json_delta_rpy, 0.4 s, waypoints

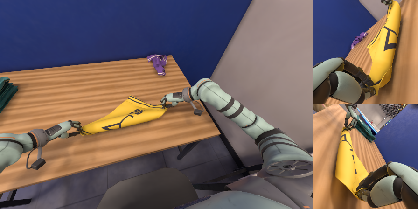R 435 -163 899, 12 23 -97, 45 85 26, 0, tips 14 41 102, 20 46 105, 4 45 104. L 418 247 865, 19 -19 -96, -68 68 -27, 0, tips 15 -36 103, 19 -46 105, 4 -47 104. Base. Head -15 45. Camera 146 -21 1340, 57 -18 -80, -26 -97 4

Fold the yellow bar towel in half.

{"right": {"position": {"x": -12.3, "y": 0.0, "z": -10.3}, "rotation": {"roll": -0.1, "pitch": 0.2, "yaw": 0.1}, "thumb": {"thumb_x": 1.0, "thumb_y": 11.1, "thumb_z": -5.7}, "index": {"index_x": -2.4, "index_y": -12.0, "index_z": -5.2}, "middle": {"middle_x": -0.3, "middle_y": -3.3, "middle_z": -1.8}}, "left": {"position": {"x": -11.9, "y": 0.2, "z": -14.1}, "rotation": {"roll": 0.1, "pitch": 0.1, "yaw": -0.1}, "thumb": {"thumb_x": 0.0, "thumb_y": -14.6, "thumb_z": -6.8}, "index": {"index_x": -2.2, "index_y": 12.8, "index_z": -6.2}, "middle": {"middle_x": 0.1, "middle_y": 5.0, "middle_z": -2.4}}, "head": {"pan": 0.1, "tilt": 0.0}}
